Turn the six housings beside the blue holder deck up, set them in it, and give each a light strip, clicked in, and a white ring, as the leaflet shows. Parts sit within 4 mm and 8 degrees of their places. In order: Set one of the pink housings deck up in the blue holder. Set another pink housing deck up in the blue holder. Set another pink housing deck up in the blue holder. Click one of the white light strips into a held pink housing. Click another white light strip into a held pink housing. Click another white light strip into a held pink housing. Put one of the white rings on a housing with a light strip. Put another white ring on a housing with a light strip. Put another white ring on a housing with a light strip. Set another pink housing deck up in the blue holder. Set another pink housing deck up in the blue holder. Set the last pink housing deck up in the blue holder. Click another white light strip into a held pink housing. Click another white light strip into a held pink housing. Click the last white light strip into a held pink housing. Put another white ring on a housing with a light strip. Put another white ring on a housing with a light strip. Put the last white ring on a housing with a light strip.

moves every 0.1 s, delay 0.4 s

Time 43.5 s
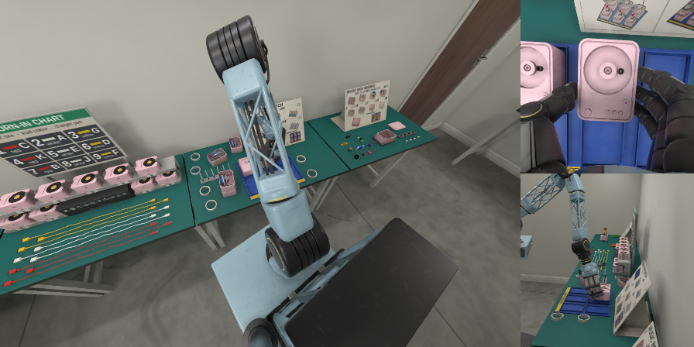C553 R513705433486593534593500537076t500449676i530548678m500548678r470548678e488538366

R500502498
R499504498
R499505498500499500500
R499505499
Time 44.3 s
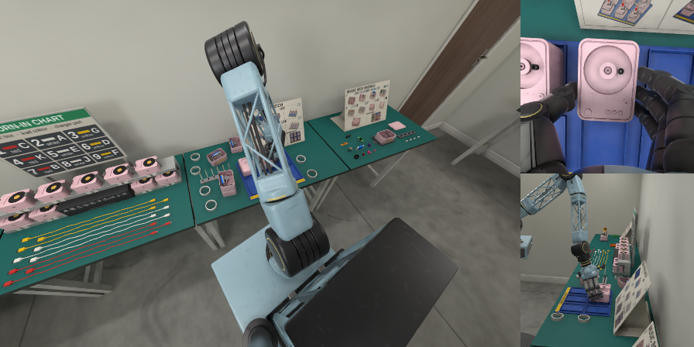C553 R512708432485593535593500538076t500449676i530548678m500548678r470548678e486541368

R500505500
R500500500
R500499500
hold
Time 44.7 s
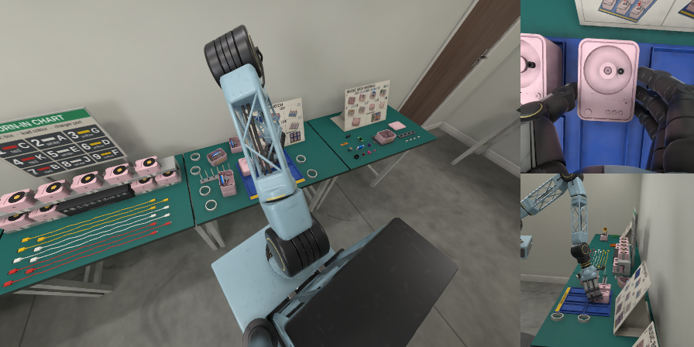C553 R512710432485593535593500538076t500449676i530548678m500548678r470548678e485543370

hold
hold
hold
Rt500519498i500489499m500489499r500488499
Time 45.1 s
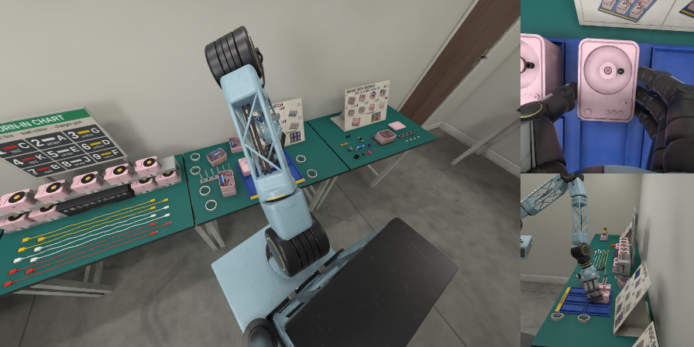C553 R512710432485593534593501538076t500449676i530548678m500548678r470548678e486543369

Rt500509500i500495500m500495500r500495500
R500499500t500499500i500501500m500501500r500501500
hold
Ri500501500m500501500r500501500
Rt500500499i500501500m500501500r500501500
Rt500499500i500502500m500502500r500502500
R500497499t500495500i500506500m500506500r500506500
R500485499t500490500i500508500m500508500r500508500
R500472499500499500500t500493500r500507500
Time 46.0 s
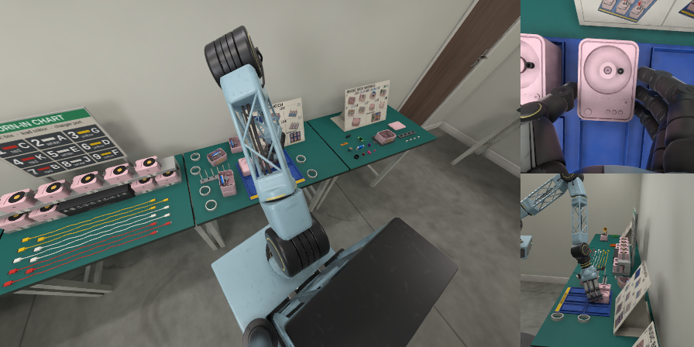C553 R512710432485593535593500538080t500446676i530550678m500550678r470550678e486543369

R498464498499496500500
R496467496499493500500t500499500
R493477494498488499500
R490487492498484499500
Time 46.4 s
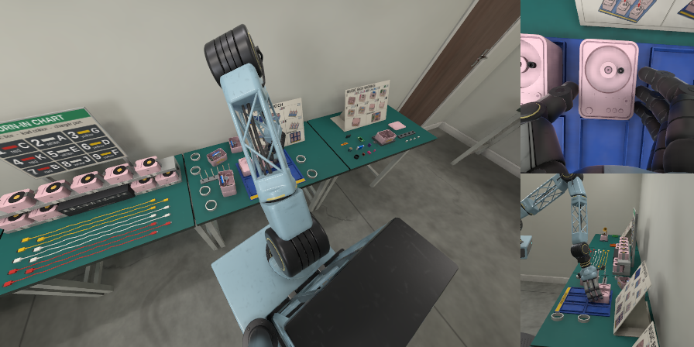C553 R512708432485593535593500538089t500443676i530555678m500555679r470555678e486541367

R487494492497481499500
R487496490497481498500
R487497490497480498500
R487497489498480498500e494500497
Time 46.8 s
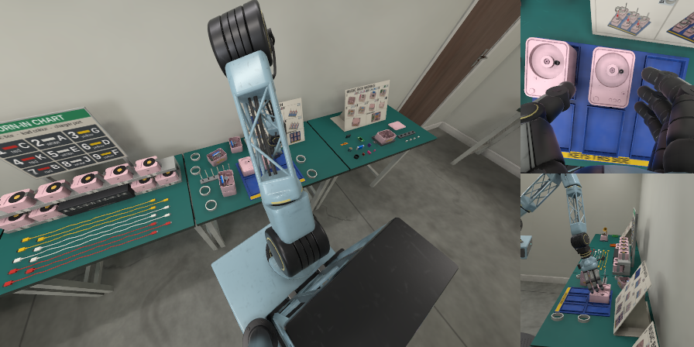C553 R510694430482593531587500550096t500439676i530558678m500558678r470559678e493529358

R488497490498481498500
R487497490498481498500
R487497490498480498500
R487497490498480497500
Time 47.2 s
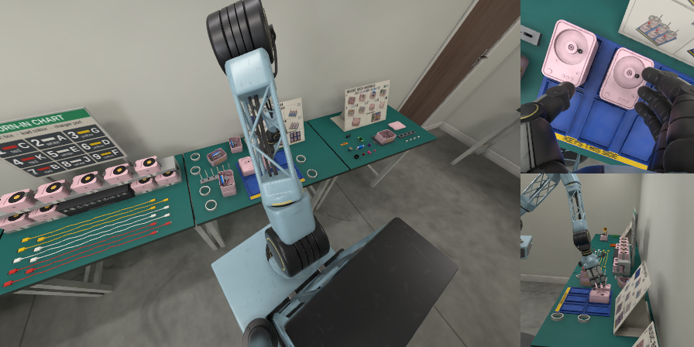C553 R505692426477595523572500569096t500439676i530558678m500558678r470559678e492528357

R486497490499481497500
R486497490499481497500
R487497490499481497500
R487497490499480497500e490500494
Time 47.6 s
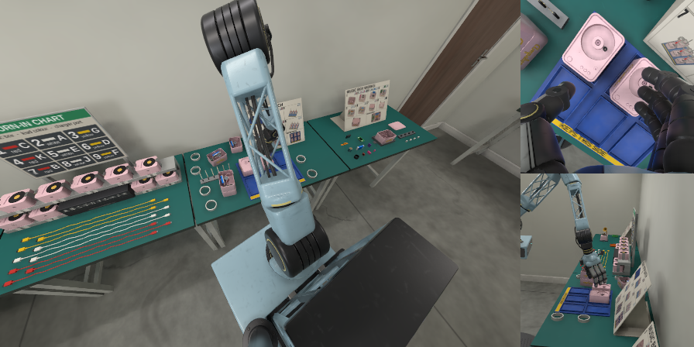C553 R499691421475596513546500589096t500439676i530558678m500558678r470559678e489528354

R486497489499480497500e489500493
R487497489499481497500e490499493
R487497490500481497500
R486497490500481497500
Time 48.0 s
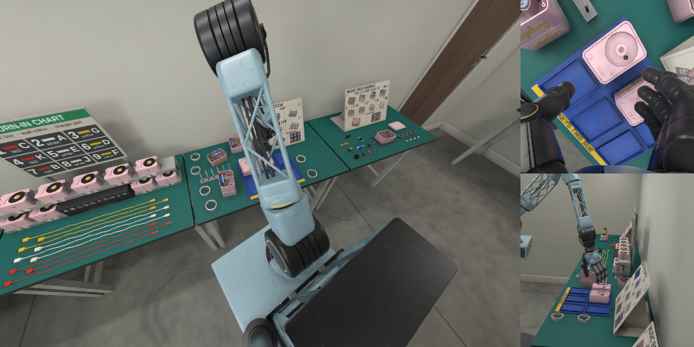C553 R493690417477597505520500598096t500439676i530558678m500558678r470559678e486527352

R486497489500481497500
R486497489501481497500
R487497489501480497500
R486497489501480497500
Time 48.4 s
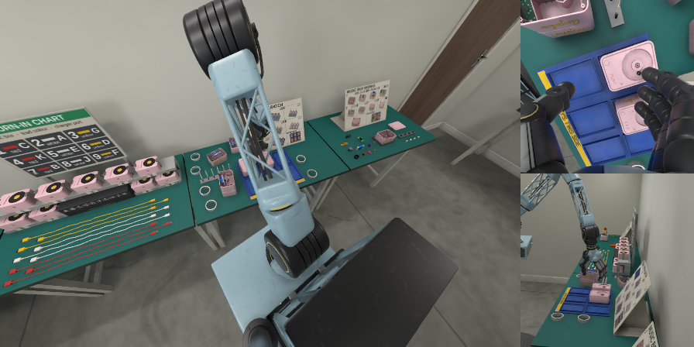C553 R489689413480598499495500600096t500439676i530558678m500558678r470559678e484526349

R486497490501481497500
R486497489501481497500e491498489
R487497489501481497500e492497488
R486497489502480498500e493497488
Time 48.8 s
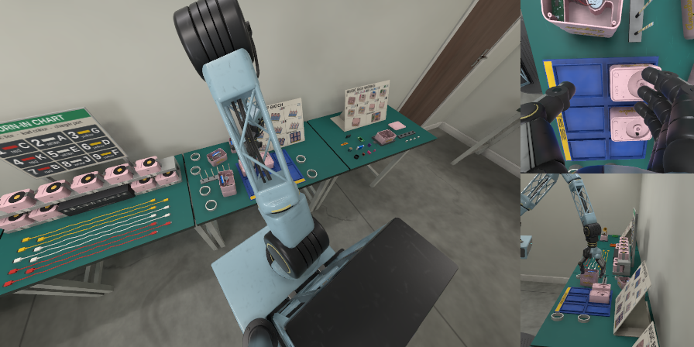C553 R483687408486599495463500593096t500439676i530558678m500558678r470559678e481525344

R487497489502480498500e495496488
R487497489502481498500
R486497489502481498500
R486497489503481498500
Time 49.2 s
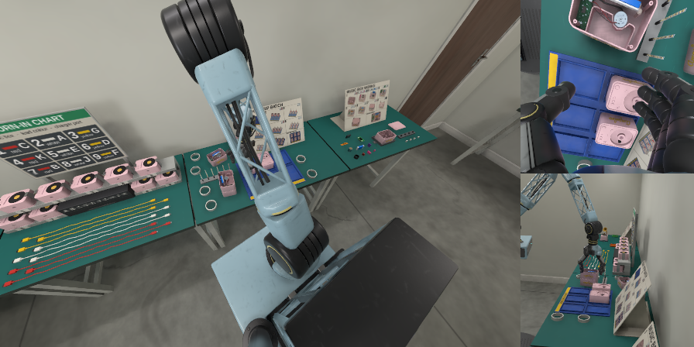C553 R477686403492599494439500579096t500439676i530558678m500558678r470559678e478523340

R487497488503481498500
R487497488503481498500
R487497489502480499500
R486497489502480499500
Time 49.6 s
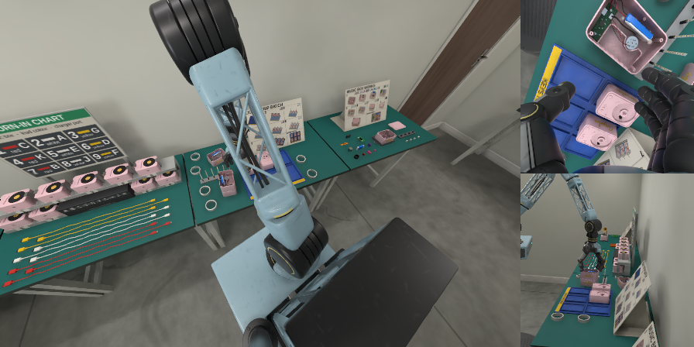C553 R471685399496600495419500559096t500439676i530558678m500558678r470559678e477521335

R487497489503481499500
R487497488503481499500
R487497488503481500500
R487497489503481500500
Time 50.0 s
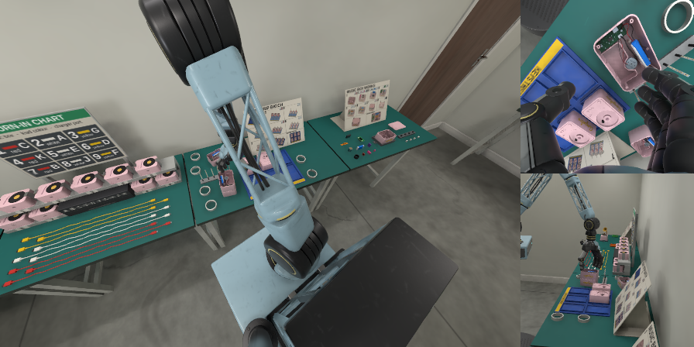C553 R466684394499600498406500533096t500439676i530558678m500558678r470559678e477519330

R488496489503481500500
R488497489503481500500e502495491
R490503491503484501500e499499496
R492509493502489501500e497502502
